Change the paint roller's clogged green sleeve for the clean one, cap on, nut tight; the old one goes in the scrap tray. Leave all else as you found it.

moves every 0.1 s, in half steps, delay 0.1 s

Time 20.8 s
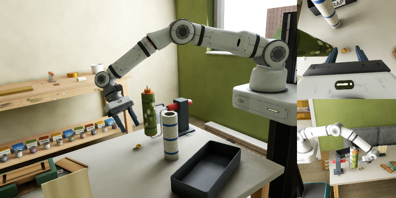C517 R480600457546577456426506433058e535510485

R512564503479486495500
R504548501488492497500
R502526501494496498500
hold
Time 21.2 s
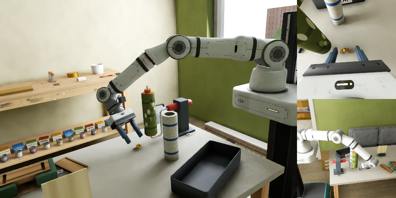C517 R482611457551571451431500428058e533522487

hold
hold
R504512501
R511526502
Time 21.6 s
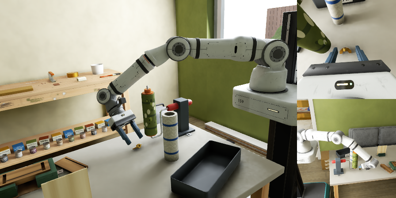C517 R482611457551571451431500428058e533522487

R512534503
R508532503500498500500
R503520502
hold
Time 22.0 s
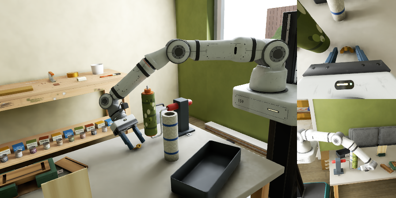C517 R484618458552571452432500427058e532526487

hold
R500498500500500500460
R500500500500500500460
R500500500500500500460
hold
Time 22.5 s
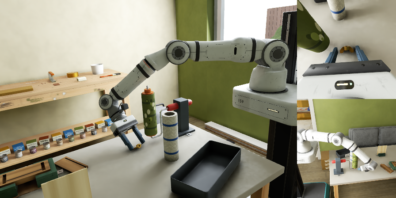C517 R484618458552571452432500427053e532526487

R500498500500500500460
R500500500500500500490
R500500500500500500490
R500500500500500500490
hold
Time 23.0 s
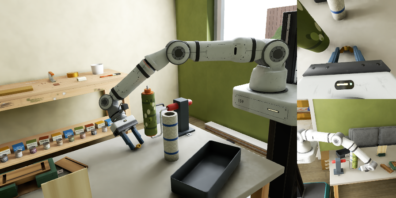C517 R484617458552571452432500427045e532526487

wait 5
R503500499
hold
hold
hold
R500484500
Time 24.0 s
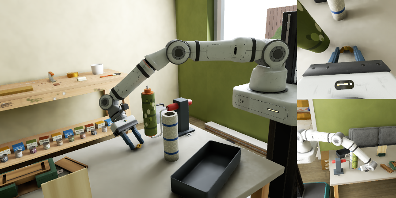C517 R484617458552571452432500427045e532525487

R499470502502500501500
R494464501509502508500
R490472500517502514500
R482476498524500521500
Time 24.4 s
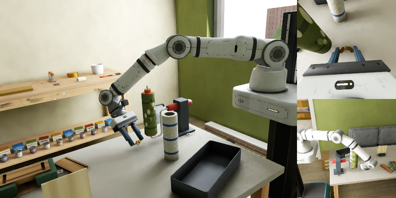C517 R483612458548576456431501428045e534517486

R473478497529500525500
R468476493531502526500
R467478492531502526500
R467480488531502526500
